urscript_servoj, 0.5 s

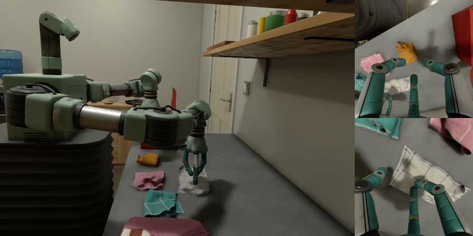R joints 84 15 -86 81 -133 113 125, 544 -46 55, -1 -2 -100, 11 99 -2, 43, tips 0 -69 147, 9 5 147, -8 5 147. L joints 89 49 -72 131 -126 129 131, 369 211 159, 0 0 -100, -8 100 0, 40, tips 0 28 147, 24 -14 147, -24 -14 147. Torso joints 301. Base. Camera 386 -898 443, 10 98 -20, 100 -9 4
servoj([1.4702, 0.2626, -1.5075, 1.4142, -2.3276, 1.9707, 2.1806]) # right
rq_move(177) # right
set_thumb([0.000, -0.069, 0.147]) # right
set_index([0.009, 0.005, 0.147]) # right
set_middle([-0.008, 0.005, 0.147]) # right
servoj([1.5473, 0.8561, -1.2615, 2.2874, -2.2070, 2.2573, 2.2901]) # left
rq_move(183) # left
set_thumb([0.000, 0.028, 0.147]) # left
set_index([0.024, -0.014, 0.147]) # left
set_middle([-0.024, -0.014, 0.147]) # left
set_torso([0.301])
set_base([0.000, 0.000, 0.0000])

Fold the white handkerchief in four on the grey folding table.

servoj([1.4349, 0.2094, -1.5436, 1.3554, -2.3566, 1.9502, 2.1901]) # right
set_middle([-0.009, 0.005, 0.147]) # right
set_thumb([0.000, 0.028, 0.146]) # left
set_index([0.025, -0.014, 0.147]) # left
